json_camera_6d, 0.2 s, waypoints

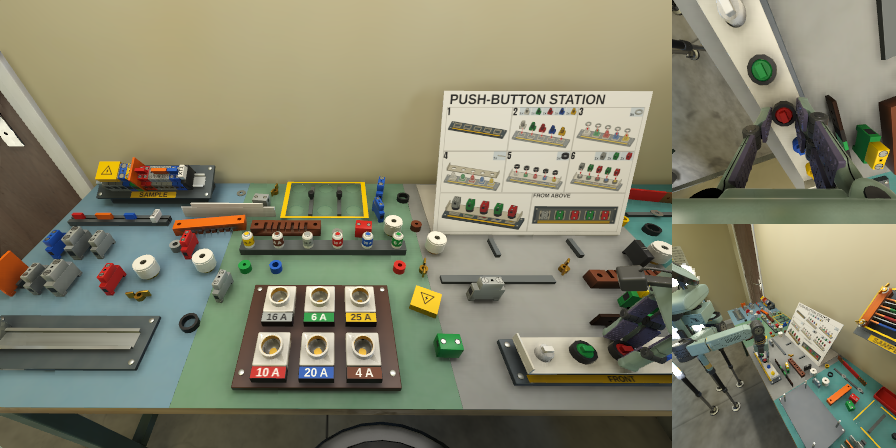R 426 178 431, 0 73 69, 42 -62 66, 30. Base. Camera 483, 0 -73 -69
{"arm": {"position": [0.426, 0.178, 0.431], "rotation": [-0.907, -0.292, 0.303, 0.421, -0.623, 0.659], "gripper": 0.030}, "base": [0.000, 0.000, 0.000]}

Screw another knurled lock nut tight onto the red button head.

{"arm": {"position": [0.426, 0.178, 0.431], "rotation": [-0.147, -0.683, 0.716, 0.989, -0.101, 0.108], "gripper": 0.020}, "base": [0.000, 0.000, 0.000]}
